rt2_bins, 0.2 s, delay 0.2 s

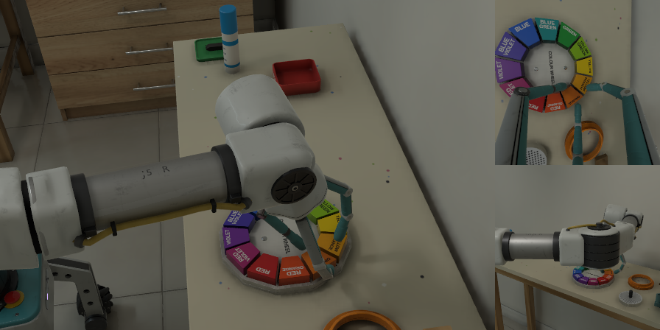R 657 -447 821, 31 14 -94, 76 -62 16, 47, tips 0 -32 199, 24 14 198, -26 16 200. Camera 459 -1030 1513, 13 75 -65, 97 -22 -6

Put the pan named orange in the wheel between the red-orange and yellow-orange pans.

0 115 133 155 120 142 128 151 128 119 128 136 132 128 120 133 128
